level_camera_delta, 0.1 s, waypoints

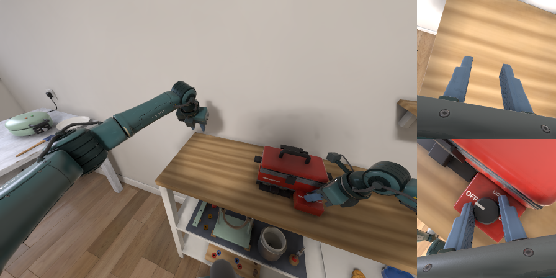R 349 460 317, -22 89 40, 88 1 47, 31. L -44 348 572, 16 87 48, 96 -2 -28, 36. Base. Head 4 36. Camera 524, 0 58 81, 100 0 0

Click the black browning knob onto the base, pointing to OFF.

R500503500500501500469 L500500499500501501500 B500500500 E500501
